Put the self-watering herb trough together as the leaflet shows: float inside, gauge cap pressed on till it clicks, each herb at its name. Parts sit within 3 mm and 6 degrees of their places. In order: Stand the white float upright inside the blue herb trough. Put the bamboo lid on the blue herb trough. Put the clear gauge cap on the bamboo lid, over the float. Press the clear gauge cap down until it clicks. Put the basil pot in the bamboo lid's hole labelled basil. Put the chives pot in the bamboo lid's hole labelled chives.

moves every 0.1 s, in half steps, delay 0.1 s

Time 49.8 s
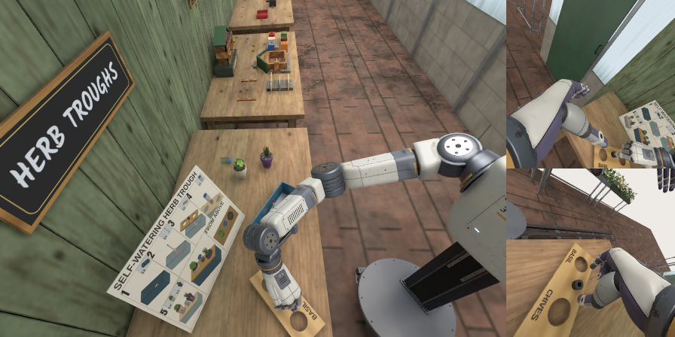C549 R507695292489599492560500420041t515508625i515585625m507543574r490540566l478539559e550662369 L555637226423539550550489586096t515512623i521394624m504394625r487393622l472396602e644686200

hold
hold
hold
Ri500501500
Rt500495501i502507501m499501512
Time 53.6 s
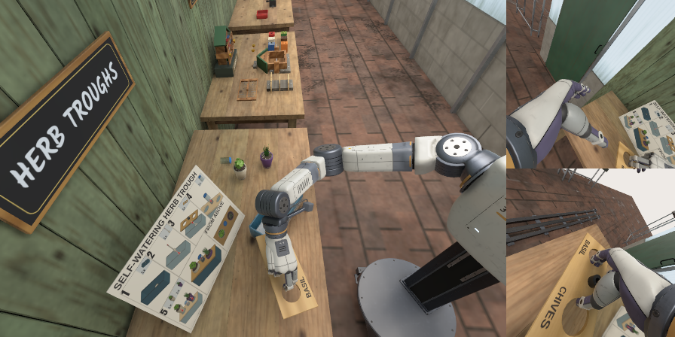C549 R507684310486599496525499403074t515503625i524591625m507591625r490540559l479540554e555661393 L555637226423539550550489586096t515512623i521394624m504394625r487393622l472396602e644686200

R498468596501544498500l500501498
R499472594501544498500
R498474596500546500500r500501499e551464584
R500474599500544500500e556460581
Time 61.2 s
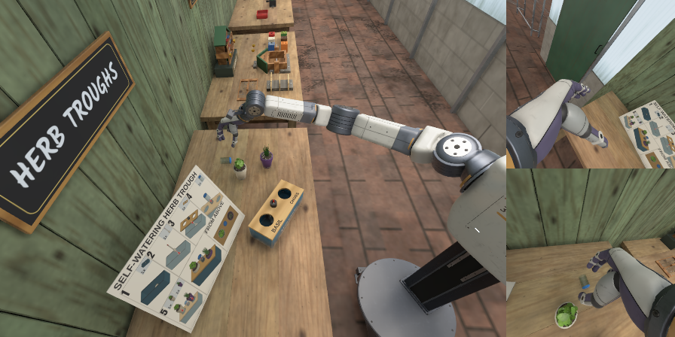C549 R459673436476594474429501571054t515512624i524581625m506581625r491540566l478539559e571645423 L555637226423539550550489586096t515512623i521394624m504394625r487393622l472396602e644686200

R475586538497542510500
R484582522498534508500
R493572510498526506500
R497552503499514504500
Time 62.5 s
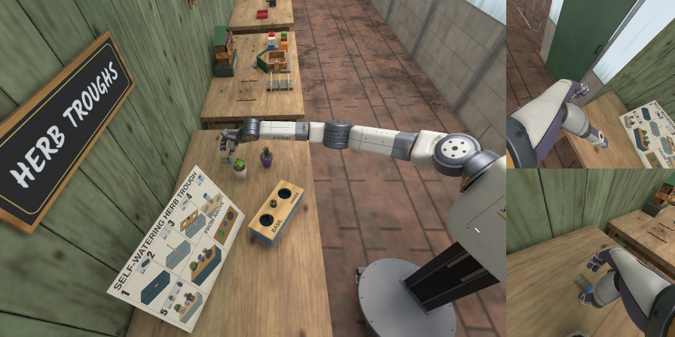C549 R454699444462591481456500590054t515512624i524581625m506581625r491540566l478539559e566654415 L555637226423539550550489586096t515512623i521394624m504394625r487393622l472396602e644686200

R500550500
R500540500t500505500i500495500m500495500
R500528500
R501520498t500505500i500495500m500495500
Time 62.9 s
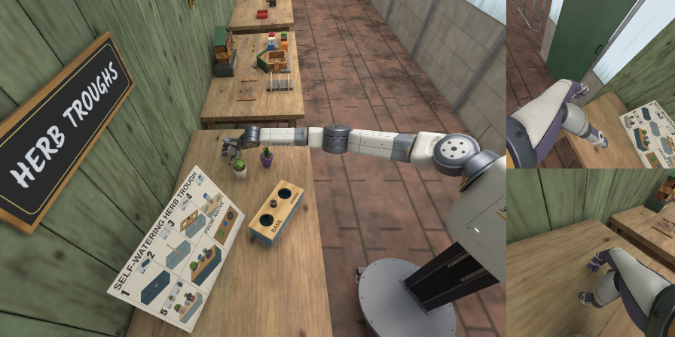C549 R454708444462591481456500590049t515514624i524579625m506579625r491540566l478539559e565657413 L555637226423539550550489586096t515512623i521394624m504394625r487393622l472396602e644686200

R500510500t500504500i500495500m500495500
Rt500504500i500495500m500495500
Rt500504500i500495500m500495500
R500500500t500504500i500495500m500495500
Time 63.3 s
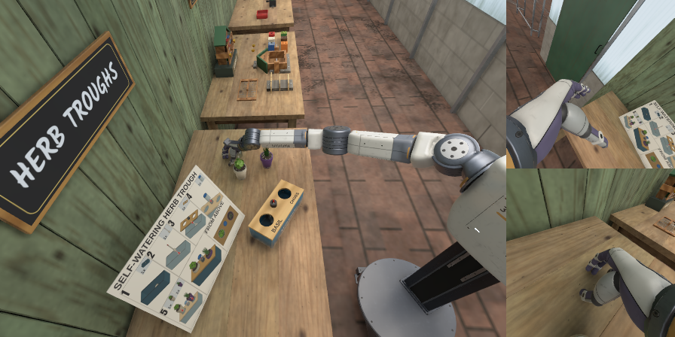C549 R454710444462591481456500590038t515520624i524572625m506572625r491540566l478539559e565658412 L555637226423539550550489586096t515512623i521394624m504394625r487393622l472396602e644686200

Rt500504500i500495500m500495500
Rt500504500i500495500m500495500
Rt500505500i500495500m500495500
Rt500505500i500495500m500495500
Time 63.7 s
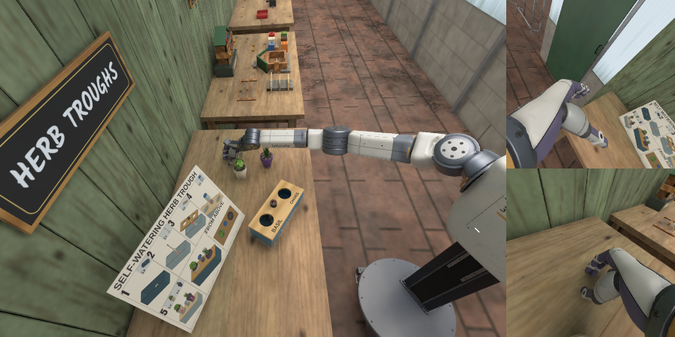C549 R454710444462591481456500590027t515524624i524566625m506566625r491540566l478539559e565658412 L555637226423539550550489586096t515512623i521394624m504394625r487393622l472396602e644686200

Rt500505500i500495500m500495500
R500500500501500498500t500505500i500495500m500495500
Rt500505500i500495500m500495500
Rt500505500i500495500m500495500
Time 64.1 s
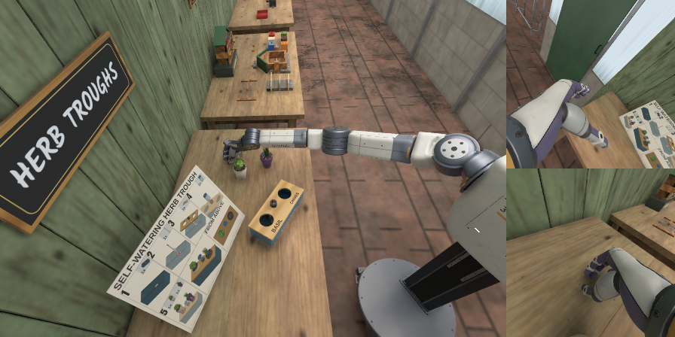C549 R454710444463591481456500590015t515530625i524560626m506560625r491540566l478539559e564658412 L555637226423539550550489586096t515512623i521394624m504394625r487393622l472396602e644686200

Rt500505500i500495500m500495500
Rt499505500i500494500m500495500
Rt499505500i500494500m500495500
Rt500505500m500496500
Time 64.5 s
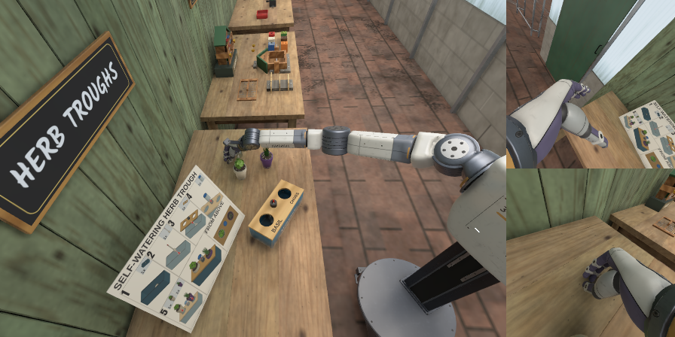C549 R454710444463591481456500590003t515536625i524554626m506554625r491540566l478539559e564658411 L555637226423539550550489586096t515512623i521394624m504394625r487393622l472396602e644686200

R498492499t500492500i500512500m500512500
R500474500t500478500i500522500m500523500
R500454500t500475500i501524500m500527500
R500440500i499516500m500518500
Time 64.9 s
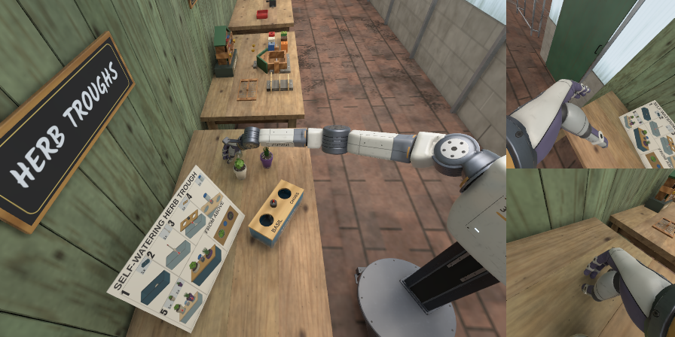C549 R454707444463591481456500590027t515525625i524567626m506568626r491540566l478539559e564658412 L555637226423539550550489586096t515512623i521394624m504394625r487393622l472396602e644686200

R500438500501500503500i500511499
R500452500m500503500e506478519
R500472500500500500500
Ri500501500
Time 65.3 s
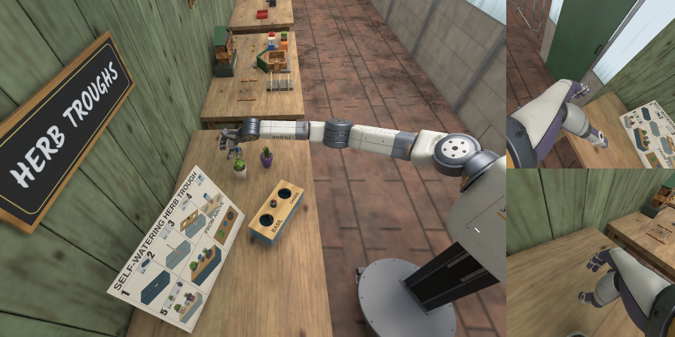C549 R454696444462591482456499590053t515513625i524581625m506581626r491540566l478539559e566654416 L555637226423539550550489586096t515512623i521394624m504394625r487393622l472396602e644686200

R500498500
hold
hold
R503498505504492495500t500503500i500497500m500497500
R507494511506482489500t500505499i500498500
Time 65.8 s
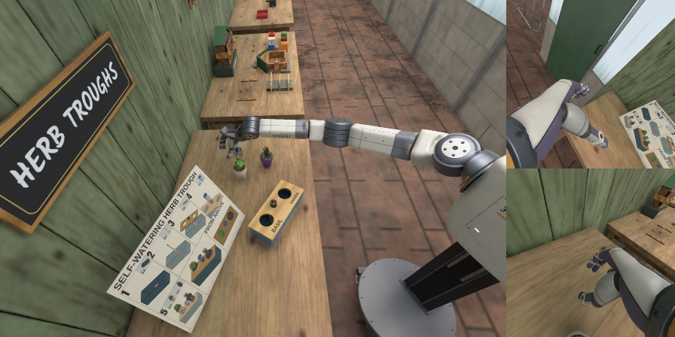C549 R454695444462591482456500590054t515513625i524581625m506581626r491540566l478539559e566653416 L555637226423539550550489586096t515512623i521394624m504394625r487393622l472396602e644686200

R510492514510470482500t500502500i500498500
R513490517516460476500t500506499i500497500m500497499
R513488517523454474500t500499500i500499500m500500499
R513488517526452473500m500501500
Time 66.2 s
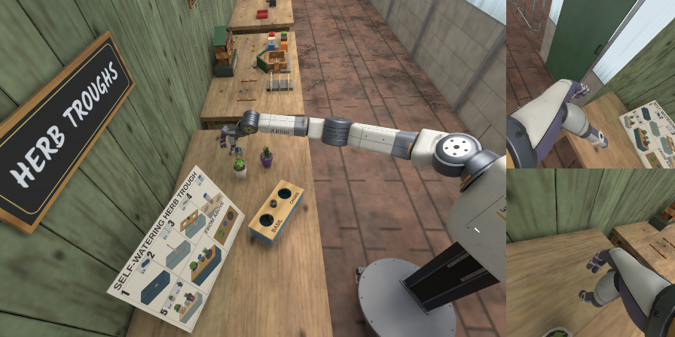C549 R457694446477596482439500580047t515516624i524579625m506578625r491540566l478539559e564650415 L555637226423539550550489586096t515512623i521394624m504394625r487393622l472396602e644686200

R512490514529450476500
R513492511530450478500
R515492513531450481500
R515492513533450483500
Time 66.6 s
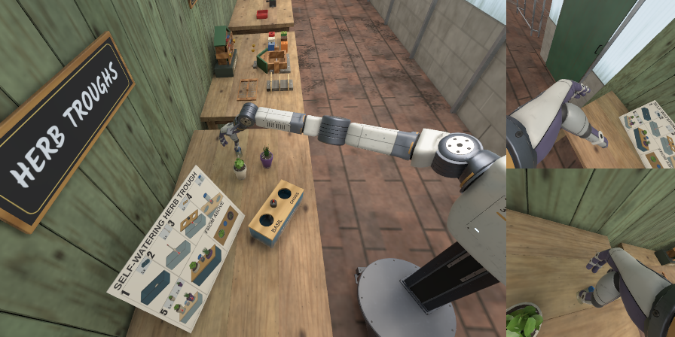C549 R460692450497600497416499554048t515516624i524578625m506579625r491540566l478539559e560645411 L555637226423539550550489586096t515512623i521394624m504394625r487393622l472396602e644686200

R517494514534450486500
R519498512535450490500
R519500512533452494500
R519504512531456495500
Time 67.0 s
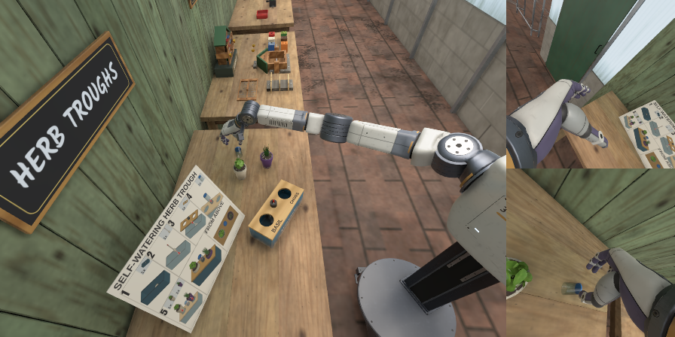C549 R464691453504597522402500521048t515516624i524578625m506579625r491540566l478539559e564646416 L555637226423539550550489586096t515512623i521394624m504394625r487393622l472396602e644686200

R514512509526464498500
R510518503521472500500
R504522501513482500500
R502520501506490500500
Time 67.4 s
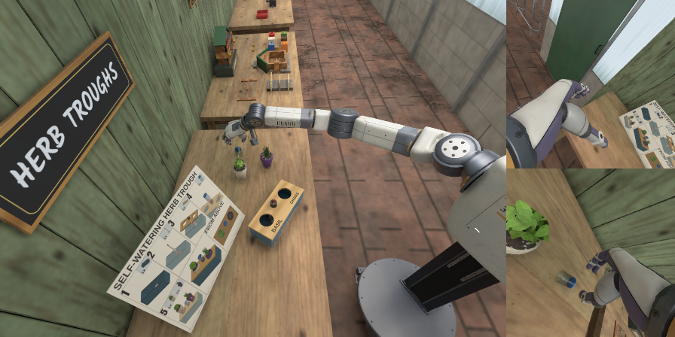C549 R467693456497591541400500494048t515516624i524578625m506579625r491540566l478539559e572648424 L555637226423539550550489586096t515512623i521394624m504394625r487393622l472396602e644686200

R500514500
hold
hold
hold
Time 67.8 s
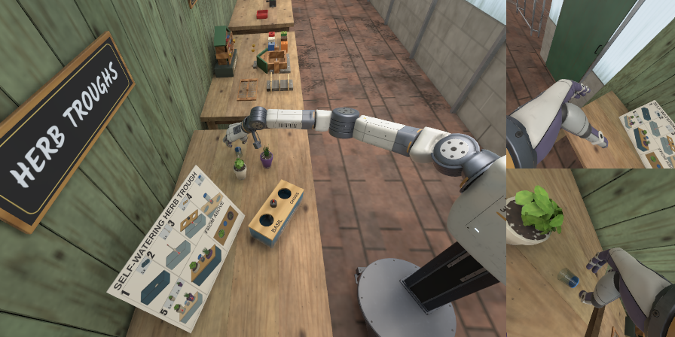C549 R467695456496590544401500489048t515516624i524578625m506579625r491540566l478539559e573649424 L555637226423539550550489586096t515512623i521394624m504394625r487393622l472396602e644686200

R500514500
R498530499
R498546499
R498552499
R500548500
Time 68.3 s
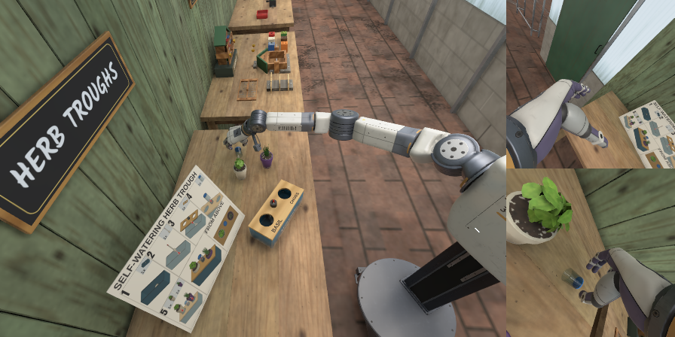C549 R466701456496590544401500489048t515516624i524578625m506579625r491540566l478539559e572651423 L555637226423539550550489586096t515512623i521394624m504394625r487393622l472396602e644686200

R500540500t500505500i500495500m500495500
R500530500
R502522501i500495500m500495500
R500510500t500504500i500495500m500495500
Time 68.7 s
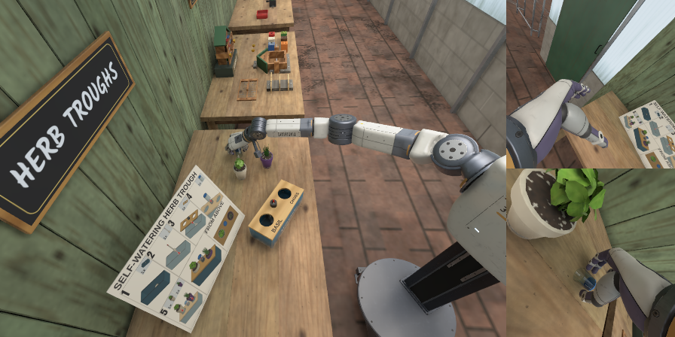C549 R466709456496590544401500490041t515519624i524575625m506575625r491540566l478539559e571655421 L555637226423539550550489586096t515512623i521394624m504394625r487393622l472396602e644686200

Ri500495500m500495500
Rt500504500i500495500m500495500
R500500500t500504500i500495500m500495500
Rt500504500i500495500m500495500
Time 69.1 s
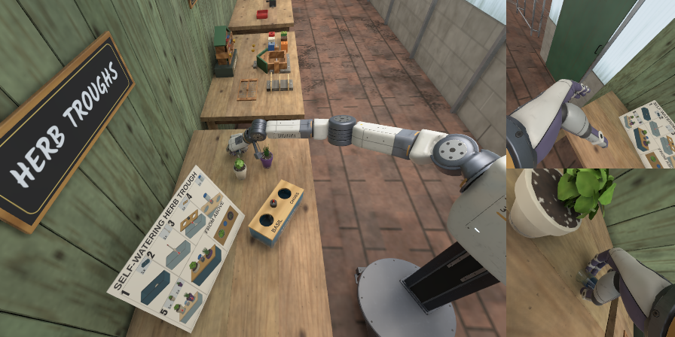C549 R466711456496590544401500490032t515522624i524569625m506569625r491540566l478539559e571655421 L555637226423539550550489586096t515512623i521394624m504394625r487393622l472396602e644686200

Rt500499500i500495500m500500499
R500496500t500503499i500499499m500498499
R500478500500502500500t501510498i499497499m500495498r500500499l501501499
R504456501499506502500t501518496i499495498m500492498r500500497l501501497
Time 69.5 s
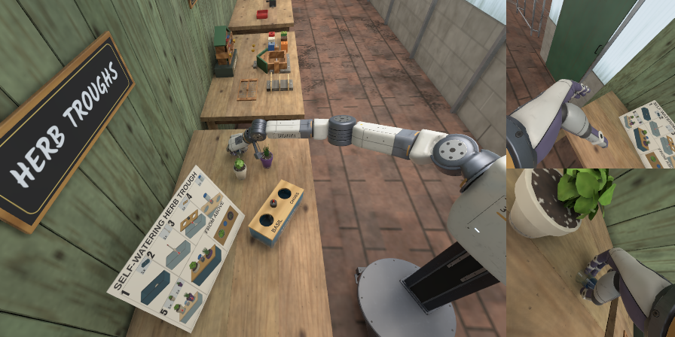C549 R466710456496590544401500490029t515522625i524565626m506568625r491540566l478539559e571655421 L555637226423539550550489586096t515512623i521394624m504394625r487393622l472396602e644686200

R522436503499514502500t501519495i499492498m500491497e529464539
R546428508500522500500t501517496r500500497l501500497e548452553
R577442516500528500500m499490497r500500497l500500498e569440566
R599466519498534499500l500500498e582426566
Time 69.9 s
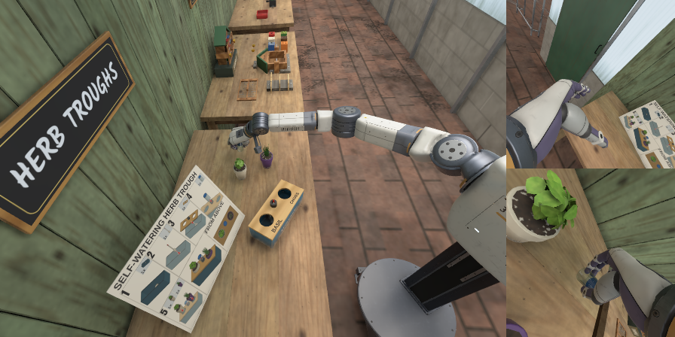C549 R471699457499590544400499499026t515525624i524566625m507567625r491540563l479540556e577648428 L555637226423539550550489586096t515512623i521394624m504394625r487393622l472396602e644686200

R613486520498538499500r499500497l500500498
R613502520499540497500
R608520518499538497500r500501497l500501498
R598534517498534499500
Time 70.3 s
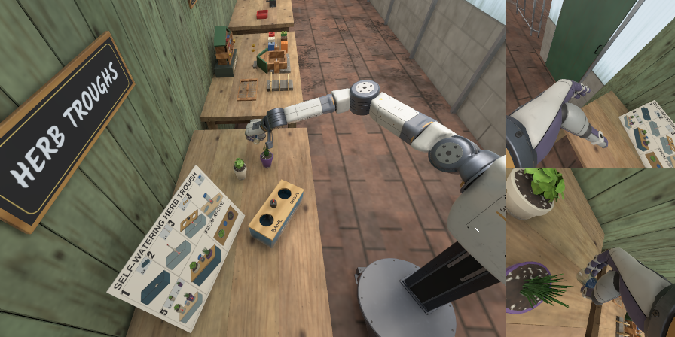C549 R493695461510590543403499524026t515525624i524565625m506567626r490540559l479540554e592632439 L555637226423539550550489586096t515512623i521394624m504394625r487393622l472396602e644686200

R573550515498526499500
R545556510498520499500r500501499l500501498
R518552504499512497500
R504538499501508498500
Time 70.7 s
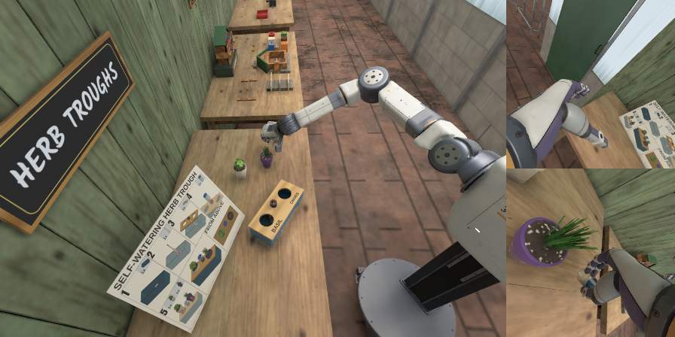C549 R509703464518590539409499542026t515525624i524565625m506567626r491541557l478541552e597624441 L556637226423539550550489586096t515512623i521394624m504394625r487393622l472396602e644686200

R500526500r499501499
R500520500
R500512500
hold
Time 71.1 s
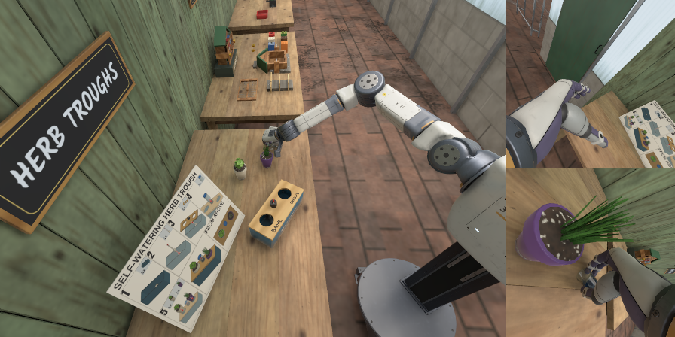C549 R510710464520590539411500546026t515525624i524565625m506567626r490542556l478541551e595627441 L555637226423539550550489586096t515512623i521394624m504394625r487393622l472396602e644686200

hold
Rt501513497i499494498m500493497r500501500
Rt500504499i500498499m500498499
Rt500499500i500501500m500501500r500499500
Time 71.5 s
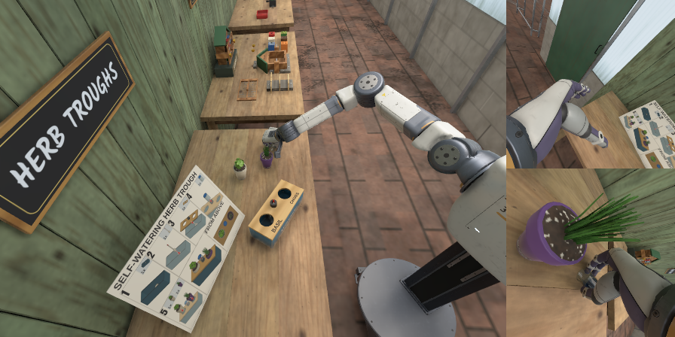C549 R509710464520590539411500546026t515525624i524565625m506567625r490542556l478541551e595627441 L555637226423539550550489586096t515512623i521394624m504394625r487393622l472396602e644686200

Rt500497500i500503500m500503500r500499500
Rt500495500i500505500m500505500
Rt500490500i500512500m500512500r500500503l500499503
Rt500493500m500509500r500499504
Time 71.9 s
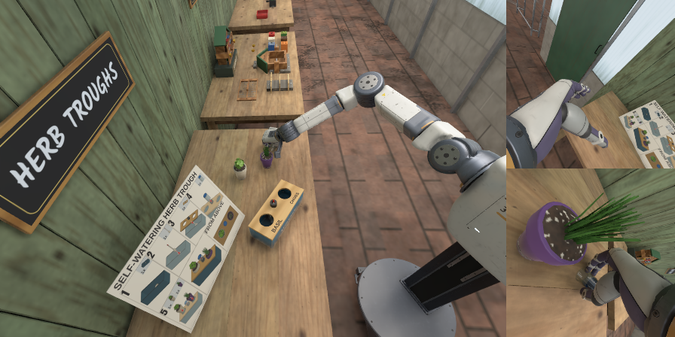C549 R509710464520590539411500546035t515520624i524569625m506571625r490542556l478541551e595627441 L555637226423539550550489586096t515512623i521394624m504394625r487393622l472396602e644686200

Rt500496500m500505500r500499507l501498506
Rl501499503
Rr500500504l500500502
Rr500500502l500500502
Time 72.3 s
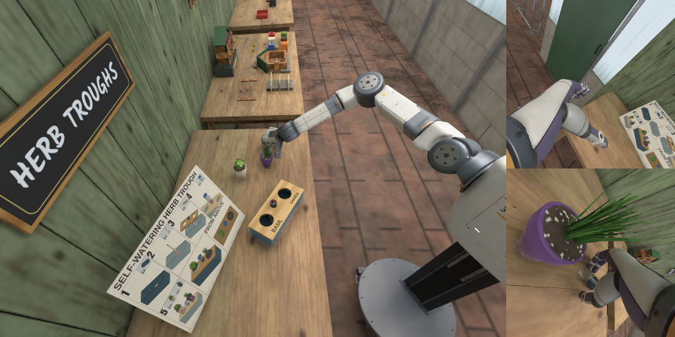C549 R509710464520590539411500546049t515515624i524579625m506579625r490540563l479539556e595627441 L555637226423539550550489586096t515512623i521394624m504394625r487393622l472396602e644686200

Rr500500502l501499503
R500498500
R500484500l500500502
R502470501497500503500
R503464503486496512500
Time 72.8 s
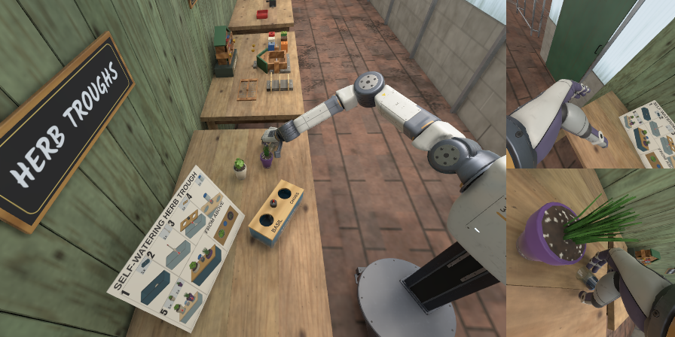C549 R509710464520590539411500546049t515515624i524579625m506579625r490540566l479539559e595627441 L555637226423539550550489586096t515512623i521394624m504394625r487393622l472396602e644686200

R504468506472494520500
R508468509462492528500
R509470511454490531500
R508472513457490530500e542466505
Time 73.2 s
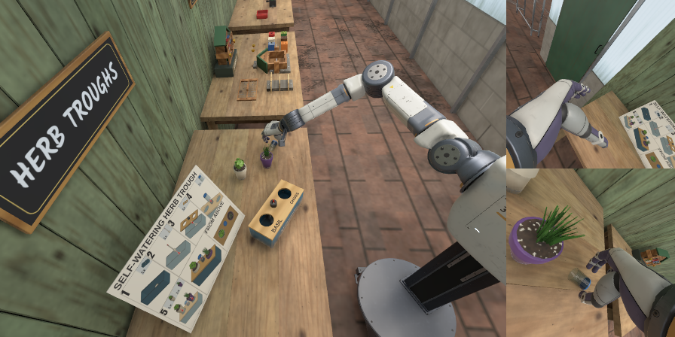C549 R510703464507597524410496542049t515515624i524579625m506579625r490540566l478539560e601617442 L555637226423539550550489586096t515512623i521394624m504394625r487393622l472396602e644686200

R506476513464492526500e539494510
R504482508467494523500e542514514
R505482510470496522500e544534519
R504484508473494519500e546550519
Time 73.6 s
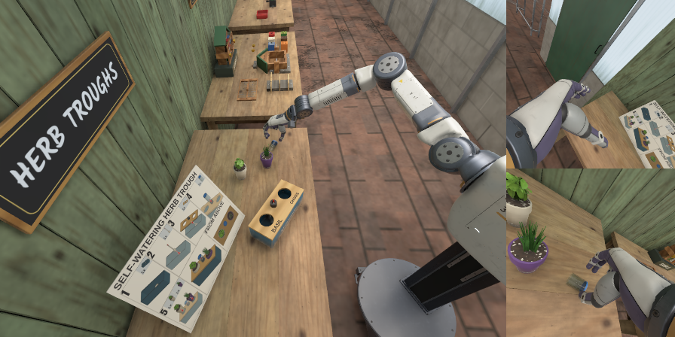C549 R511698465487599496408489539049t515515624i524579625m506579625r490540566l478539560e610614443 L555637226423539550550489586096t515512623i521394624m504394625r487393622l472396602e644686200

R504484508473494519500
R504486506473494519500
R503488505474494517500
R501498504479494512500
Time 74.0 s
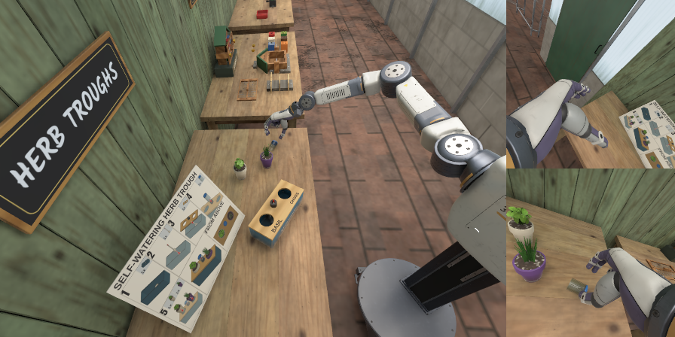C549 R511695466474594477409485538049t515515624i524579625m506579625r490540566l478539560e619625447 L555637226423539550550489586096t515512623i521394624m504394625r487393622l472396602e644686200

R499510502489496507500
R500514500495498503500
hold
hold
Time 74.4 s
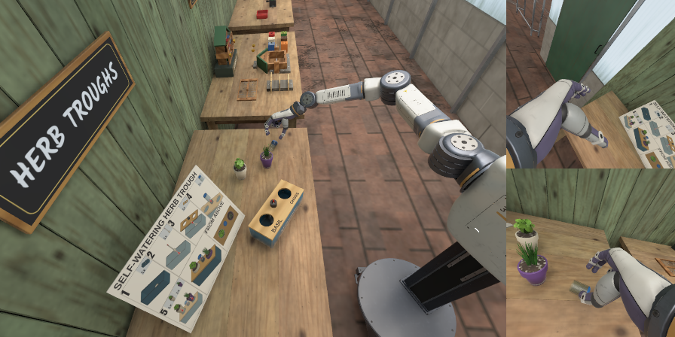C549 R511696466470589467409483537049t515515624i524579625m506579625r490540566l478539560e621632447 L555637226423539550550489586096t515512623i521394624m504394625r487393622l472396602e644686200

hold
hold
R496512499500504500500
R494526498499508502500
R495542496502510501500
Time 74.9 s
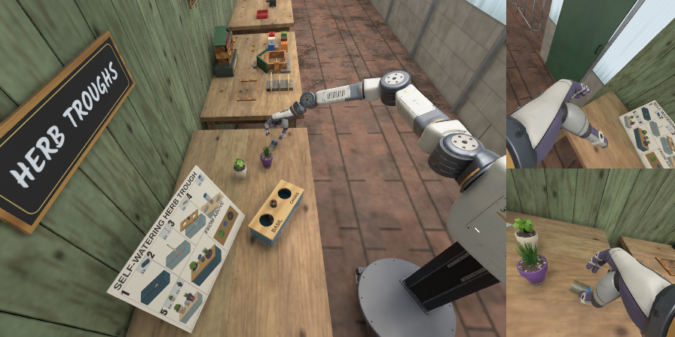C549 R511697467469589467409483538049t515515624i524579625m506579625r490540566l478539560e621632447 L555637226423539550550489586096t515512623i521394624m504394625r487393622l472396602e644686200

R496550499502508501500
R498548499
R498538499t500505500i499495500m500495500
R500528500
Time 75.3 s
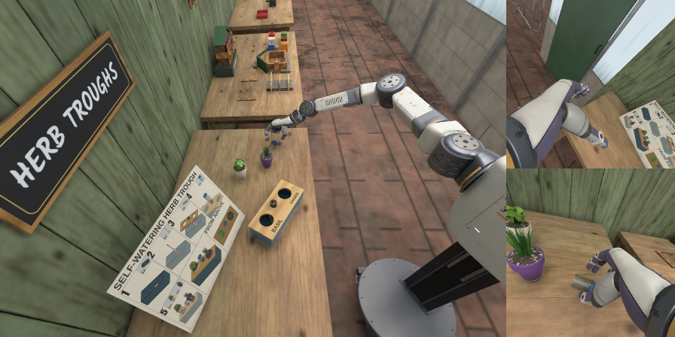C549 R510706466467589469411482543049t515515624i524579625m506579625r490540566l478539560e619636447 L555637226423539550550489586096t515512623i521394624m504394625r487393622l472396602e644686200

R500522500t500505500m500495500
Rt500504500i500496500m500495500
Rt500504500i500496500m500495500
Rt500504500i500496500m500495500
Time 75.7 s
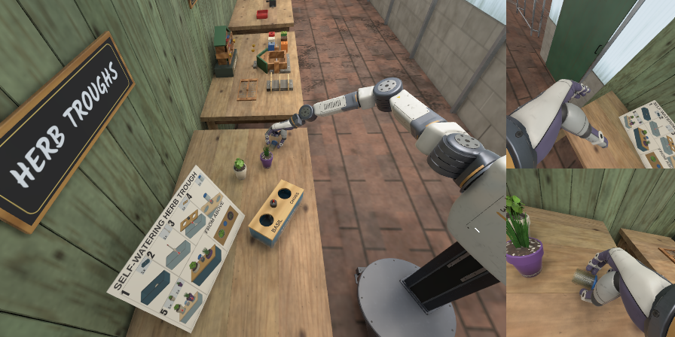C549 R510710466467589469411482543038t515520624i523573625m506572625r490540566l478539560e618639447 L555637226423539550550489586096t515512623i521394624m504394625r487393622l472396602e644686200

Rt500504500i500496500m500495500
Rt500504500i500496500m500495500
Rt500499500i500496500m500499500
Rt500501500i500501500m500499499
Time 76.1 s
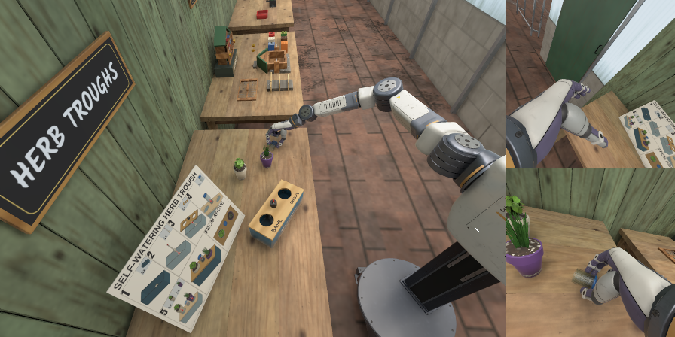C549 R510710466467589469411482543029t515523625i523568625m506567626r490540566l478539560e618638447 L555637226423539550550489586096t515512623i521394624m504394625r487393622l472396602e644686200

Rt500508498i500498499m500496498l501500499
R500498500t501515497i500496499m500493498r500500497l501500497
R500480500501498498500t501519495i499492498m500491497
R501454498505494497500t501517496r500500497l501500497
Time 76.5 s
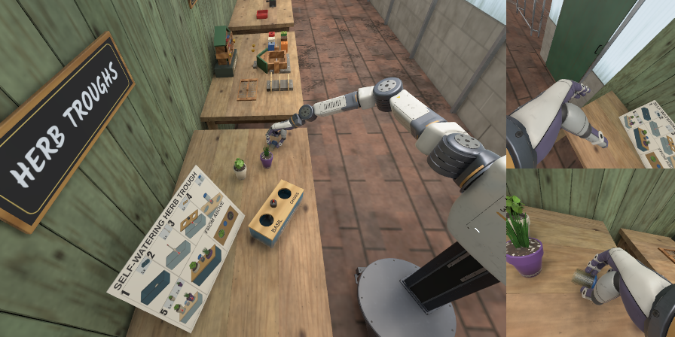C549 R510710466467589469411482543027t515525624i524568625m506566625r490540565l479539559e618638447 L555637226423539550550489586096t515512623i521394624m504394625r487393622l472396602e644686200

R500424494513484494500i499492498m500490497r500500497l501500497
R497400484518474491500e510456501 Le500500500
R495394471523468488500i499492498r500500497l500500498e509458499
R493398456526466490500r500500497l500500498e509466499
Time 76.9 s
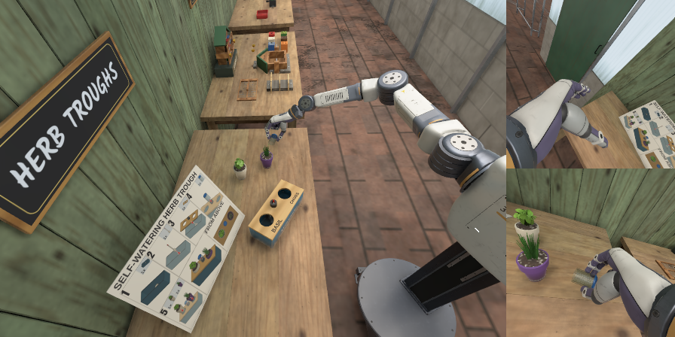C549 R510696465474593473407483532026t516525624i524567625m507566626r490540561l479539555e619631447 L555637226423539550550489586096t515512623i521394624m504394625r487393622l472396602e644686200

R491408443528464490500e501472498
R491418430530462493500r500501497l500501498e499476497
R491434417531460495500
R491448411532462498500
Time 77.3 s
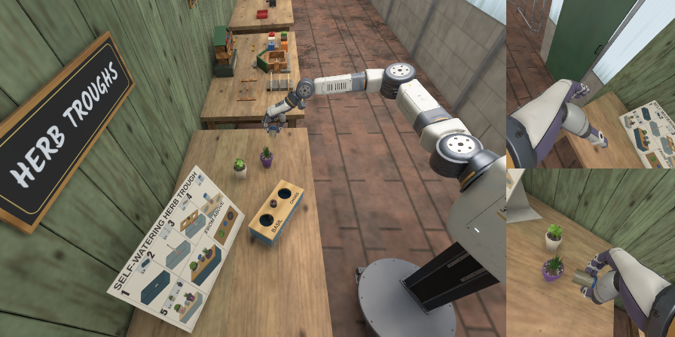C549 R509677454486598488401486504026t516525624i523567625m507566626r490540558l479539553e620624447 L555637226423539550550489586096t515512623i521394624m504394625r487393622l472396602e644686200

R491460405532460500500
R492470403532460504500r499501499l500501499
R493480403532460506500
R493486403531460508500
